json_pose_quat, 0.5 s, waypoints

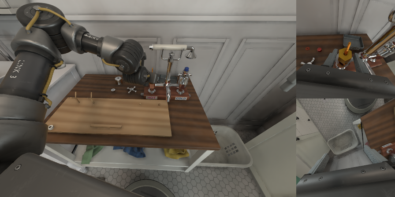R 472 -362 270, 0 1 -100, 0 100 1, 110. L 620 136 136, 83 -12 -54, -15 -99 0, 51. Base. Head 16 44. Camera 129 20 457, 69 20 -70, 27 -96 0
{"right": {"position": [0.472, -0.362, 0.270], "rotation": [0.002, 0.000, 1.000, 0.003], "gripper": 0.110}, "left": {"position": [0.620, 0.136, 0.136], "rotation": [0.035, 0.874, -0.065, 0.480], "gripper": 0.051}, "base": [0.000, 0.000, 0.000], "head": [0.278, 0.771]}

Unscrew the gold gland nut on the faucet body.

{"right": {"position": [0.473, -0.360, 0.271], "rotation": [0.002, 0.000, 1.000, 0.001]}, "left": {"position": [0.622, 0.140, 0.136], "rotation": [0.209, 0.792, -0.377, 0.431]}, "base": [0.000, 0.000, 0.001]}
